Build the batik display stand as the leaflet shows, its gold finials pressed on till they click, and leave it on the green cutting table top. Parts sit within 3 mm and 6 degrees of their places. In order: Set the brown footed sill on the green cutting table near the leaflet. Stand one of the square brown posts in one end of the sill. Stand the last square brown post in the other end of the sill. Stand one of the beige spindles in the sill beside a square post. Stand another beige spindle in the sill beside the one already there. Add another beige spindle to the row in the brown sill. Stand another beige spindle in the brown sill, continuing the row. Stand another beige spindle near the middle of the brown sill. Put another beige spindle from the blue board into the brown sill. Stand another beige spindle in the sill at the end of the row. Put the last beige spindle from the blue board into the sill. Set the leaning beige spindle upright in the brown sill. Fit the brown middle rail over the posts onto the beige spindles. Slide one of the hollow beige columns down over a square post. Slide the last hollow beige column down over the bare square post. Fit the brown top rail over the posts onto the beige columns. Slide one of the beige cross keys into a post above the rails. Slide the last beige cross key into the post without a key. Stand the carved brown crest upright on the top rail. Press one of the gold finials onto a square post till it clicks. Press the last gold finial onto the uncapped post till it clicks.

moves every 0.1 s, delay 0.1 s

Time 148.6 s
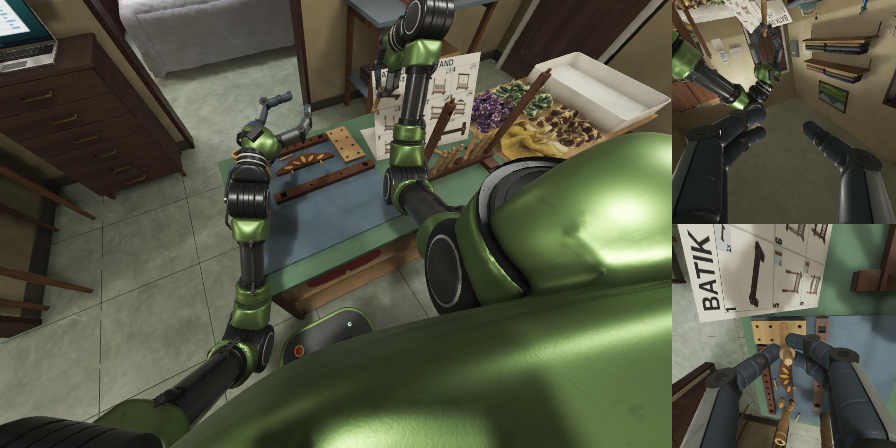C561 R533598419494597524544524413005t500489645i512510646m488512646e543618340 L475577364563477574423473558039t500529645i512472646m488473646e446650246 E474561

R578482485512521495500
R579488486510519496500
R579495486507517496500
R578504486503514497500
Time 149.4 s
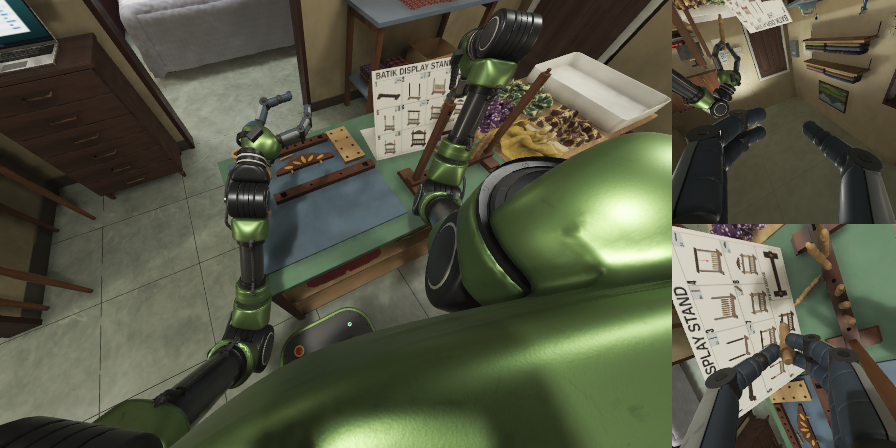C561 R584596410514593535513534407005t500489645i512510646m488512646e564624332 L474577364563477574423473558039t500529645i512472646m488473646e446650246 E474561

R559550484482503502500
R550556484479501507500
R538560485476500511500
R525556488478500512500
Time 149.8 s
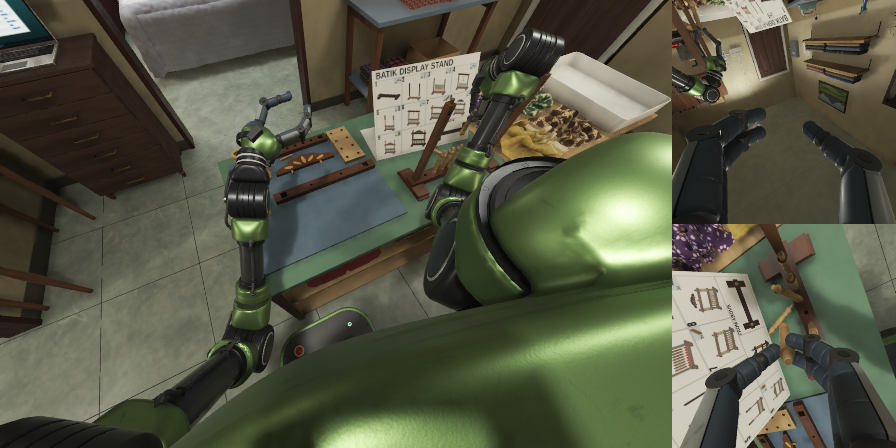C561 R604612406513598516509515402005t500489645i512510646m488512646e573624328 L474577364563477574423473558039t500529645i512472646m488473646e446650246 E474561

R513546492484500510500
R505532495491500506500
R500517497496500503500
hold
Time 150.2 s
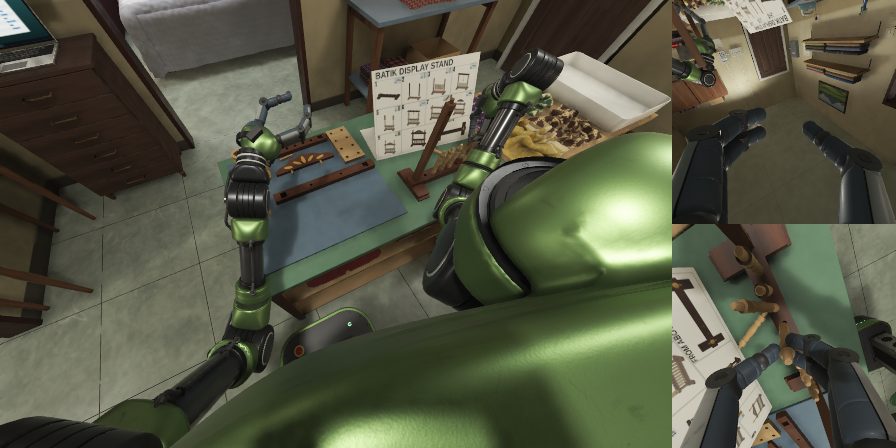C561 R610629402502600495508495400005t500489645i512510646m488512646e577623327 L474577364563477574423473558039t500529645i512472646m488473646e446650246 E474561

R499500499
hold
Rt500511496m500489496
hold
R499500499
